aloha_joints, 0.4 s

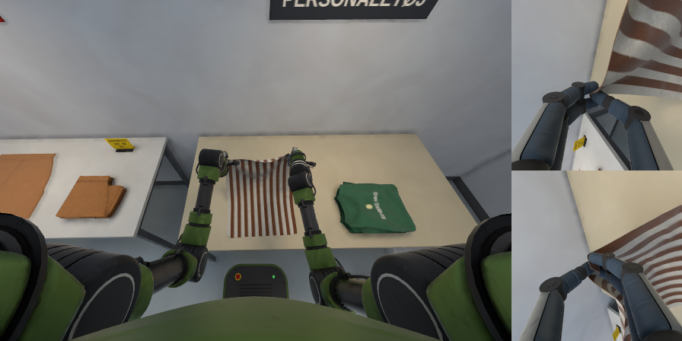R joints -8 -4 103 -40 -19 -134, 643 -180 1108, 70 1 -71, -71 13 -69, 0, tips 0 -7 143, 12 -2 144, -12 3 146. L joints -8 7 104 3 -96 15, 633 156 1107, 81 1 -59, -58 -14 -80, 0, tips 0 2 141, 12 -6 145, -12 -2 143. Torso joints 837. Base. Head 0 57. Camera 103 0 1829, 54 0 -84, 0 -100 0
[-0.140, 0.115, 1.816, 0.045, -1.668, 0.255, 0.00, 0.000, 0.002, 0.141, 0.012, -0.006, 0.145, -0.012, -0.002, 0.143, -0.136, -0.066, 1.795, -0.702, -0.332, -2.345, 0.00, 0.000, -0.007, 0.143, 0.012, -0.002, 0.144, -0.012, 0.003, 0.146, 0.837, 0.000, 0.000, 0.000, 0.001, 1.002]

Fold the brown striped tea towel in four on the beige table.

[-0.127, 0.213, 1.667, 0.050, -1.631, 0.242, 0.00, 0.000, -0.018, 0.128, 0.012, 0.014, 0.134, -0.012, 0.012, 0.134, -0.120, 0.039, 1.672, -0.658, -0.340, -2.387, 0.00, 0.000, 0.018, 0.127, 0.012, -0.020, 0.133, -0.012, -0.020, 0.133, 0.837, 0.000, 0.000, 0.000, -0.001, 1.003]
